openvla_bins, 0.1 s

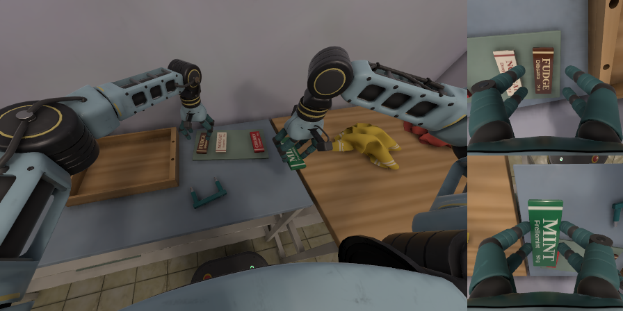R 167 -11 449, 0 61 79, -98 17 -13, 37, tips 19 -26 130, 19 27 131, -19 26 130, -19 -27 131. L -134 -84 597, 0 61 79, -100 -4 3, 55, tips 19 35 131, 19 -35 131, -19 -35 131, -19 35 131. Base. Camera 511, 0 -61 -79

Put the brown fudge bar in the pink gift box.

128 128 128 128 128 128 51 128 128 128 128 128 128 128 128 128 128 128 128 129 132 136 128 128 128 126 128 128 128 128 128 128 128 128 128 128 128 128 128 128 128
